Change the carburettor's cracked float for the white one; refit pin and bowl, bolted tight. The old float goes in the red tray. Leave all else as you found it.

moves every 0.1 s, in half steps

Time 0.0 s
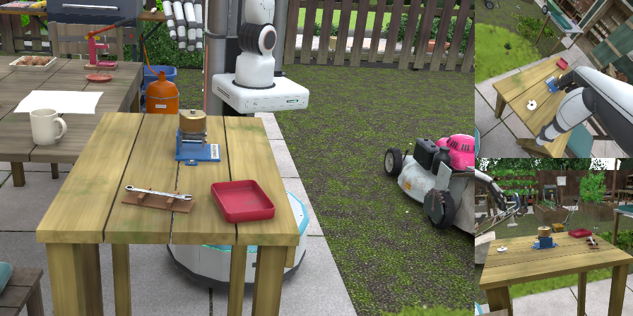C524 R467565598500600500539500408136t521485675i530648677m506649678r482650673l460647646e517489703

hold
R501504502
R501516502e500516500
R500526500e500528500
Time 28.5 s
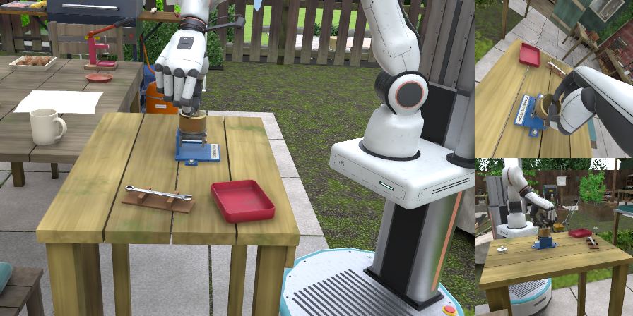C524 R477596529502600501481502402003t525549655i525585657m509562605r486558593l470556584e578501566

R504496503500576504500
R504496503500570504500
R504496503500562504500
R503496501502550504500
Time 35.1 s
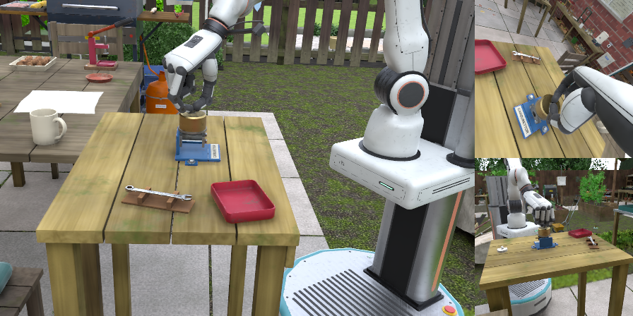C524 R477595529500600501427501432000t524553655i526578657m509564589r486560580l469559573e595495565

R502498499498444501500
R502500499498438501500
R502500499500432500500
R502500499501420497500
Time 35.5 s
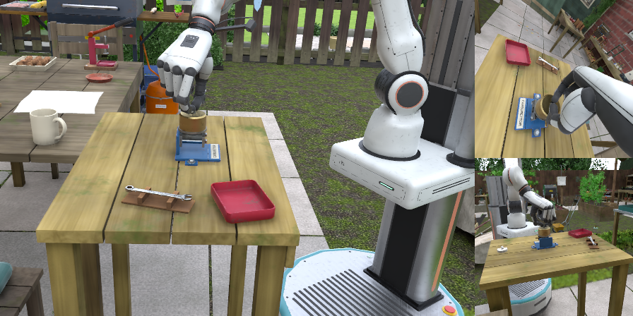C524 R477595529499600501468500405000t524553655i526578657m509564589r486560580l469559573e583499566

R502500499501410497500
R502502499499404498500
R504502498499404498500
R502502499501430497500
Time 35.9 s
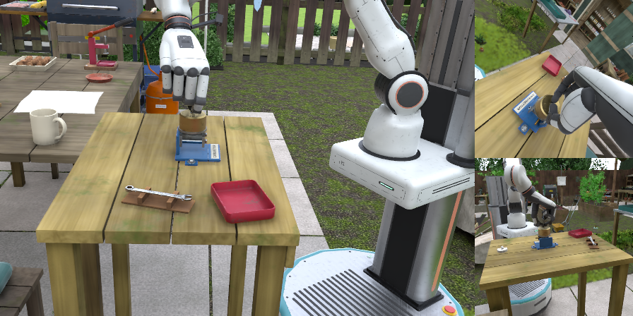C524 R477595528498600499537500407000t524552655i527577656m509564589r486560580l469559573e563509564

R503502501503472496500
R503502501503494496500
hold
hold
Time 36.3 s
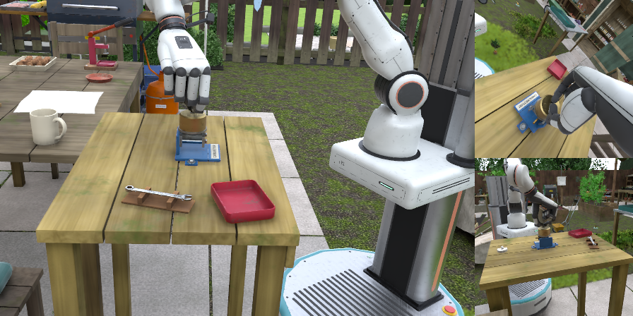C524 R477595528500600500544500410000t524552655i527577656m509564589r486560580l469559573e559513563

Ri501495498r500501499
Rt500503499i500498499
Rt500499500i499500500r500499500
Ri500501500r500499500
Rt500498500i500502500
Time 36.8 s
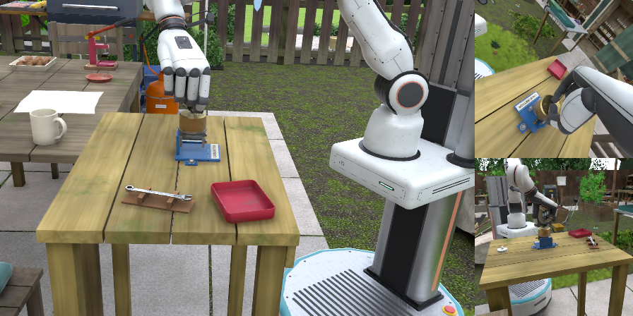C524 R477595528501600500544500410000t524552655i526578656m509564589r486560580l469559573e559513563

Rt500497500i500503500
Rt500496500i500504500
hold
Rt501500500i499503500m500498507r500498506l501497504
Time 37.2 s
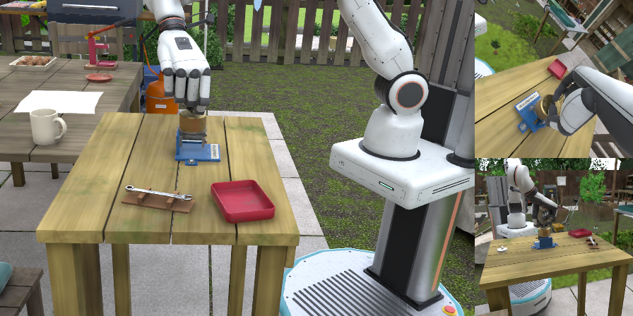C524 R477595528500600500543500410003t524548655i526582656m509564589r486560580l469559573e559513563

Rt500501500m500499508r500498505l500498504
Rm500501510r500498510l501497508
R501498502500526500500m500501506
R500498504500564500500m499501505r500499506l500500504
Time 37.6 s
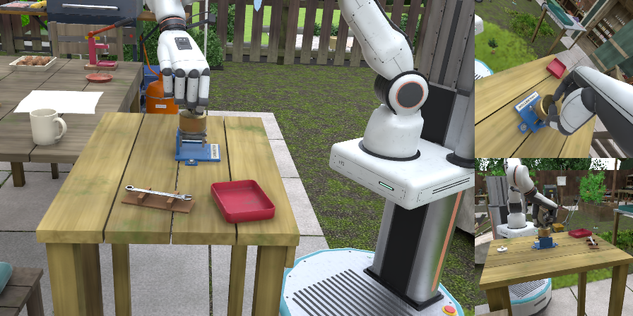C524 R477596528501600501536500407003t524549655i525584656m509563599r486557590l469556581e561512564

R503496505499588503500r500500503l500500502
R502496504499596503500m500500503r500500503l501500503
R502496504499594503500l501500502
R502496504500586504500m500500502l501500502
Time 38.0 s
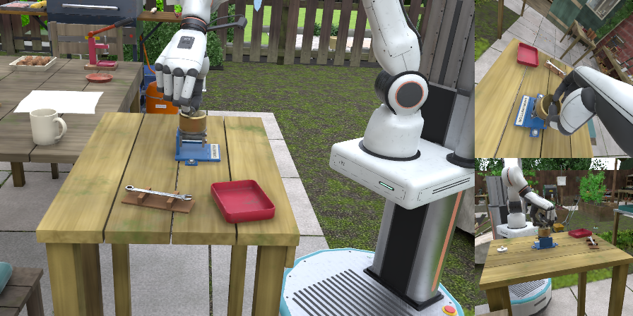C524 R477596529502600501469501405003t524549655i525584656m509563603r486557594l470556584e579501566

R504496503500576504500m500499502
R504496503500570504500
R503496501500558504500m500499502
R503496501502546504500
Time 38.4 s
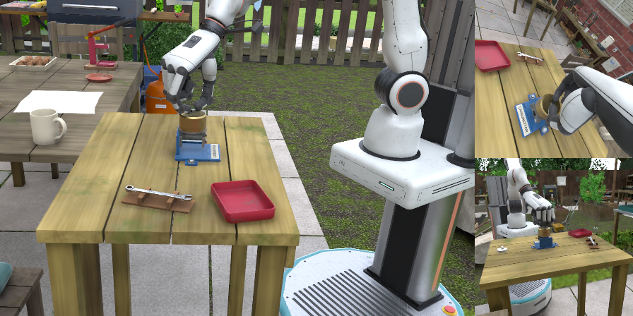C524 R477595529501600500426501433003t524549655i525584656m509562605r486557594l470556585e594496565

R503498501501542502500
R503498501501542502500
R503498501503540501500
R503498501503538501500
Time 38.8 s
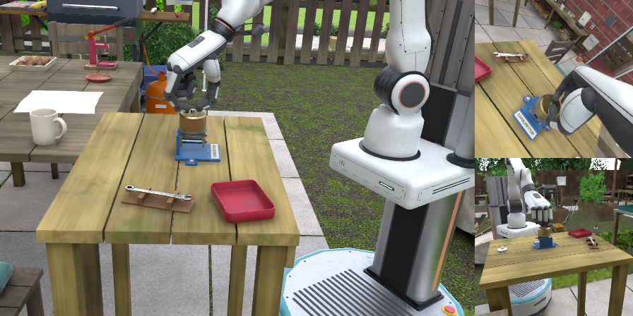C524 R477595530501600499410501457002t524549655i525584656m509561605r486557594l470556585e600495564

R503498501501538502500
R503498501501538502500
R503500501503538501500
R500498500503538501500
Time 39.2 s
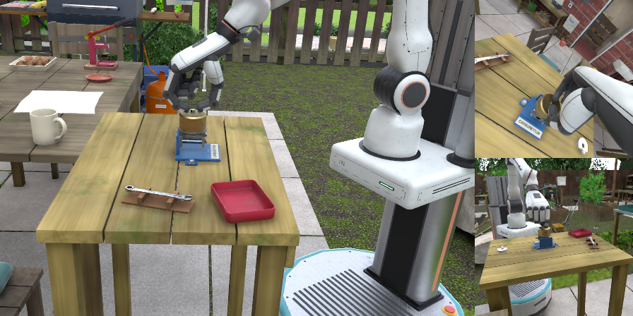C524 R477595530501600499401501488002t524549655i525584656m509561605r486557594l470556585e603494564

R500498500503538501500
R503498501503544501500
R503498501503552501500
R500498500503556501500
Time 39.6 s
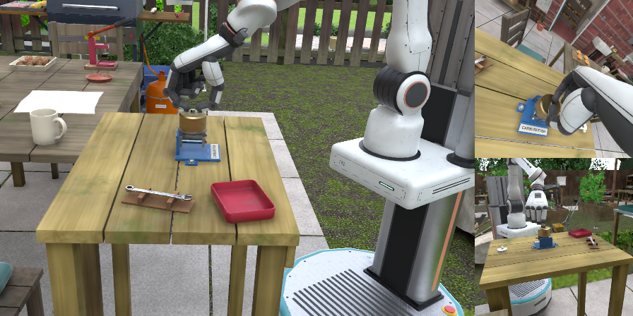C524 R478595530500600499402500522002t524549655i525584656m509561605r486557594l470556585e602494562

R500500500502560499500
R503500501502572499500
R504500500502588499500
R504500498502596499500
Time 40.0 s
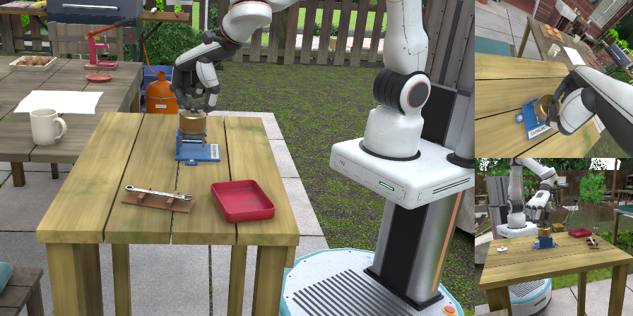C524 R478595530499600499429500570002t524549655i525584656m509561605r486557594l470556585e592497556

R503500496504596498500
R503502496503596496500
R504502498501596497500
R502502499501600497500
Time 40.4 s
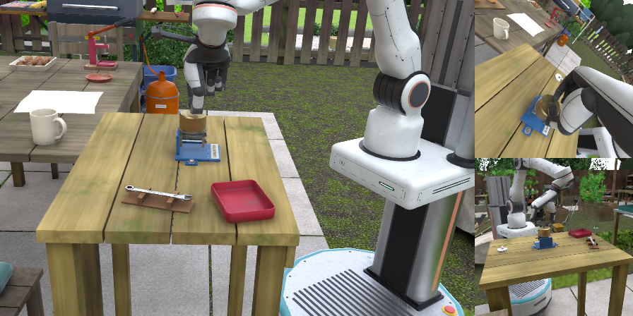C524 R478595529498600500494500600002t524549655i525584656m509561605r486557594l470556585e574506545

R502502499500598496500
R502504499498594496500
R502504499498564496500
R502502499498524496500
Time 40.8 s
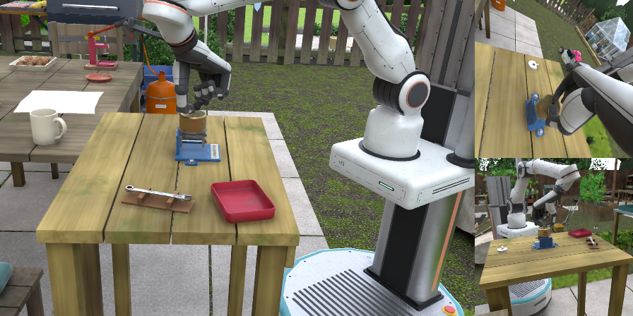C524 R478595529499600500552500585002t524549655i525584656m509561605r486557594l470556585e558519541

R502500499499504498500
R503500501
hold
Rt500502500i500499500
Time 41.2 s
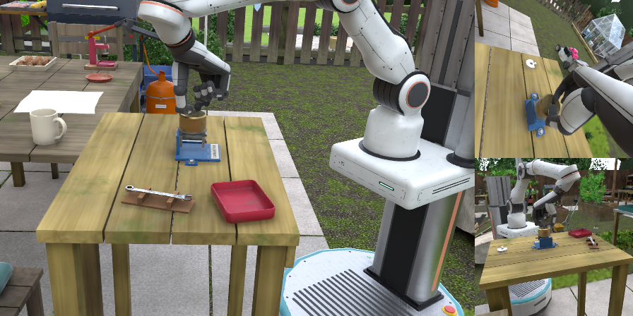C524 R478595529500600500556500583002t524549655i525584656m509561605r486557594l470556585e557519541

Rt500505500i500495500
hold
Rt500504500i501495500
Rt500499500i501495500
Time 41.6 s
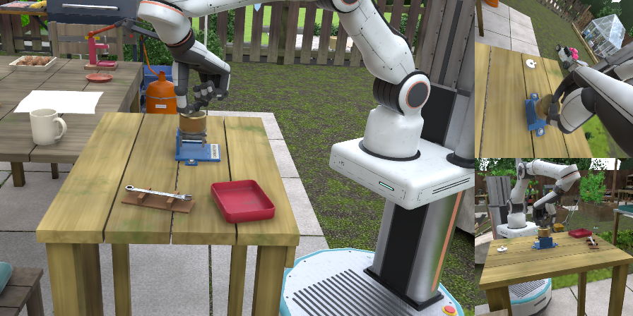C524 R478595529500600500556500583000t524552655i526580657m509561605r486557594l470556585e557519541

Ri501495500
Rt500501499i500499499
Rt501505498i500498498m500500498r500500497l500500498
Rm500500495r500500496l500500496
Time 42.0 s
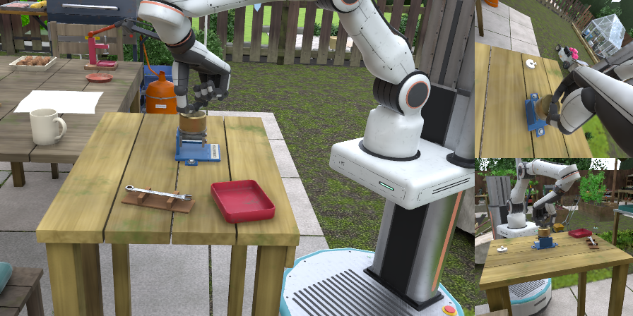C524 R478595529500600500556500583000t524552655i526578656m509562604r486557592l470556583e557519541

Ri500497498r500500496
R503498501500498500500m500500495r500500496l501501496
R502498504500468500500m500500496r500501496
R502498504500428500500i500497499m500500496l500501497
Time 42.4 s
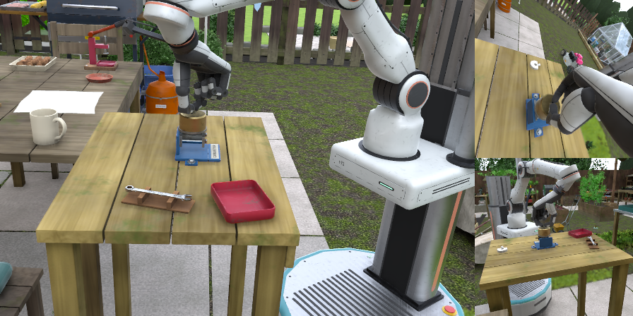C524 R478595529501600500548500588000t524553654i526578656m509562598r486557588l470557579e559518541

R502498504501406502500
R500498504501404502500m500501498r499501498
R500498504499402503500
R500498504498402501500
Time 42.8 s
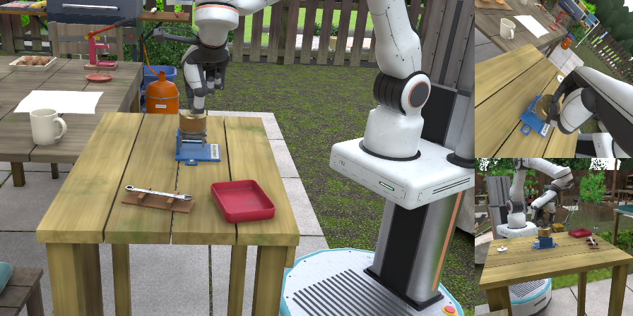C524 R478595529501600500468500595000t524553655i526578656m509563595r486558585l469557577e577504546

R499498503501402502500
R499498503499406503500
R499498503499408503500
R499498503499418503500
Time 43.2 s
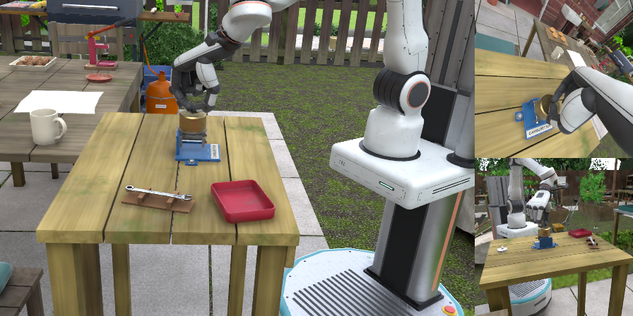C524 R478595530501600501414500551000t525553655i526578656m509563595r486558585l469557577e594496557

R500498500498432501500
R500500500498440501500
R501500502496444502500
R501500502496450502500
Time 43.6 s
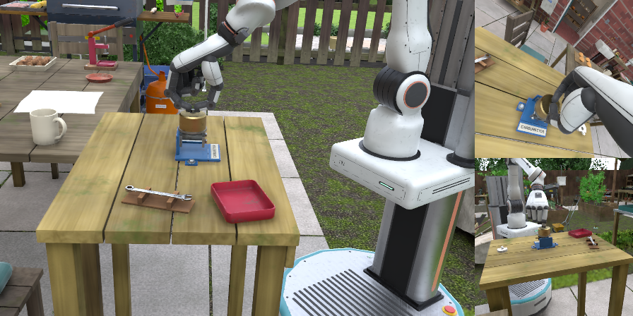C524 R477595530501600500400501508000t525553654i526579656m509563595r486558585l469557577e602494562

R501500502498458501500i501496498m500500499r500501498l501501499
R500500500498462501500m500500498l501501498
R500500500498462501500t500504498r500501498
R500500500498462501500i501495498r500501498
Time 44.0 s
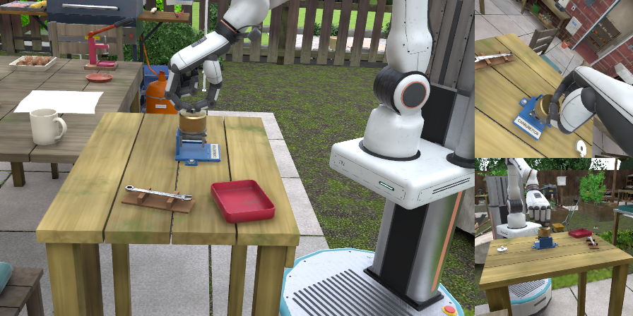C524 R477595530500600501403500477000t524553654i526578656m509563594r486559583l470558575e602494564

R501500502498462501500t501505498m500500498l500500499
R501500502498462501500i501494498m500501497r500501498l500501498
R500500500500462500500r499501497l500501498
R502500499500460500500
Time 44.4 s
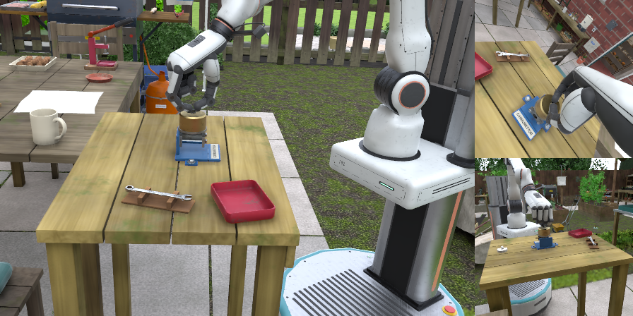C524 R477595529500600501411500454000t524553655i526578657m510564591r486560581l469559574e599495564

R502500499499458498500
R502500499497458499500t501506497m500500499r500501499l500500499
R502500499497452499500
R502500499500442500500
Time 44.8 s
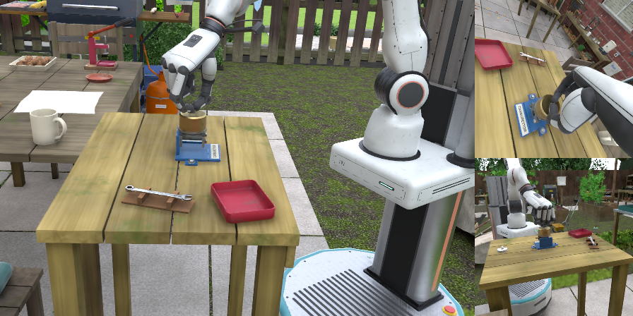C524 R477595529500600501436500423000t524553655i526578657m510564590r486561580l468559572e592496565

R502500499500438500500
R502502499499430498500
R502502499499418498500
R502502499499408498500
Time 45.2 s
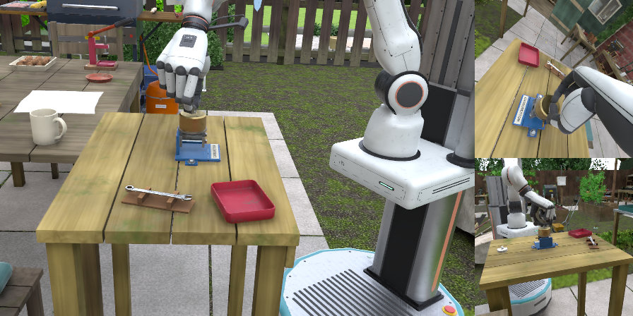C524 R477595529498600500490500401000t524553655i526578657m510564590r486561580l468559572e577501566

R504502498501406497500
R504502500503408496500
R504502500501438497500
R503502501500478496500
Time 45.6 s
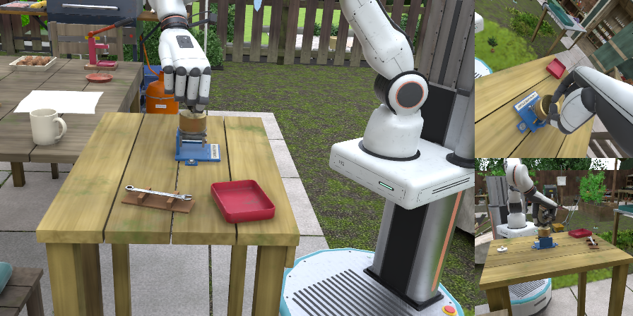C524 R477595528499600499543500410000t524553655i526578657m510564590r486561580l468559572e560512564

hold
hold
R503498501500500500500
hold
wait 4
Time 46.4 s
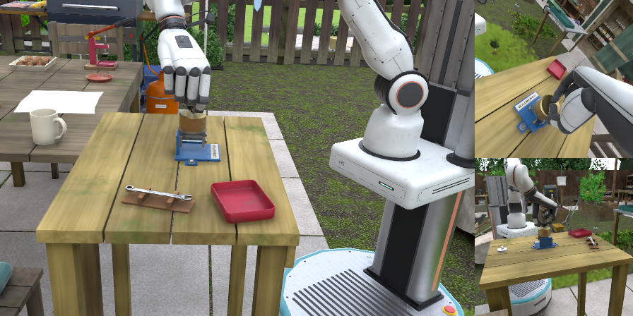C524 R477595528500600499543499410000t524553655i526578657m510564590r486561580l468559572e559513563

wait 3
Rt501503498i500497498
Rt500501500i500499500
Rt500499500i500501500
Rt500498500i500502500
Rt500497500i500503500
Rt500496500i499505500m500500502r500499501l500499501
Rt500498500i499505500m500499507r500496504l501497504
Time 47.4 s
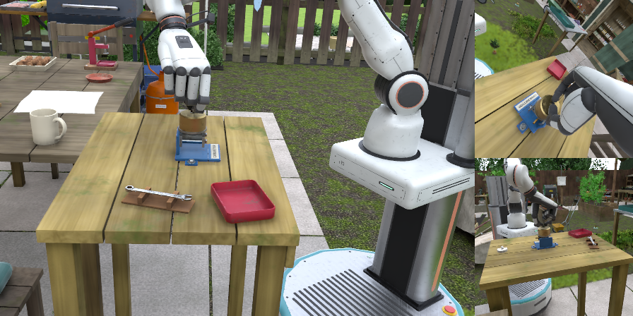C524 R477595528500600499543499410000t524550655i526580657m510564590r486561580l468559572e559513563

Rm500497510r500497509l501498504
Ri500501500m499498511r500498508l502498508
Rm499500507l501499506
R500498500502516499500m500500503r500500503l501500503
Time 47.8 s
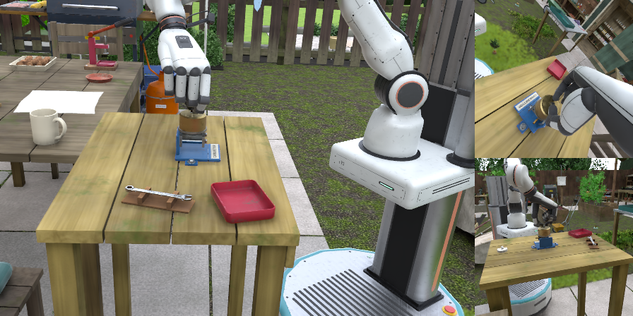C524 R477595528500600499543499410003t524549655i525584657m509561602r486557589l470556580e559513563

R501500502502548499500m500501503r500500503l500500503
R502500504500572500500r500500503
R503498505499586503500r500500503
R502496504499592503500r500500502l501500502
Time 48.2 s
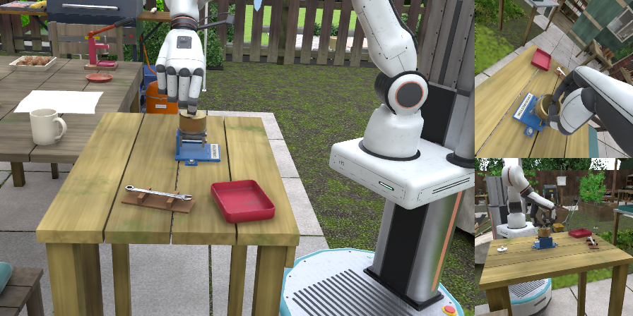C524 R477595529501600501497501400003t524549655i526584657m509562605r486557592l469556583e571504565

R504496503499590503500m500500501
R504498503500580504500
R504496503500574504500
R503496501502566504500
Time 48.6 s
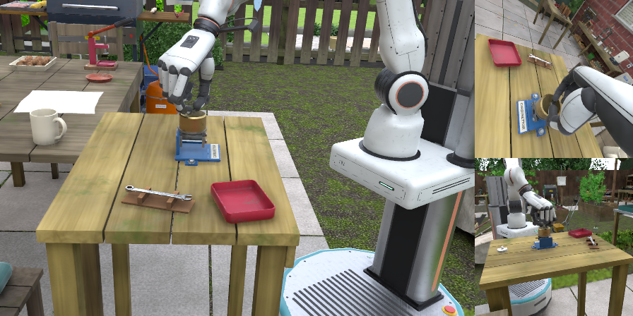C524 R477595529502600500444501417003t524549655i526584657m509562605r486557594l470556585e589497565

R503498501502554504500
R503498501501546502500
R504498503501542502500
R503498501501540502500
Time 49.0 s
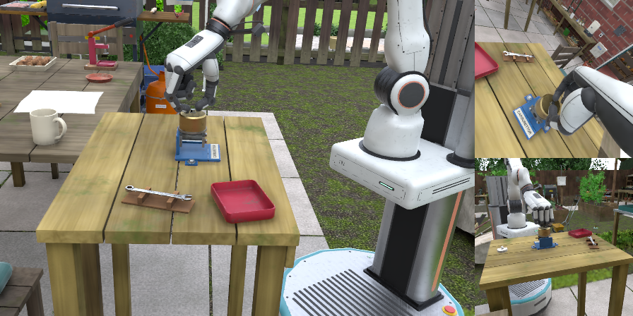C524 R477595530501600500414501449003t524549655i526584657m509562605r486557594l470556585e598495565

R504498500501538502500
R502498499501540502500
R502498499503540501500
R503498501503538501500
